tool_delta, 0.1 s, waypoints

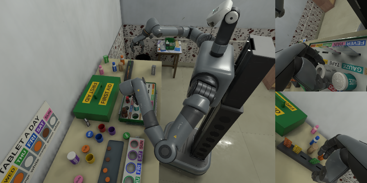R -13 638 1036, 0 100 0, -100 0 10, 44, tips 17 17 123, 26 76 124, 6 77 124, -13 40 66. L -16 755 653, -20 96 18, -73 -2 -68, 35, tips 17 -20 123, 26 -71 124, 6 -71 125, -14 -43 56. Base. Camera 833, -2 73 69, 100 2 0

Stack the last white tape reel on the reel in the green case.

R501500500500500499499t500500500i500500500m500499500r500500500 L500500501500500500505t500503500i500497500m500497500r500500500 B500500500
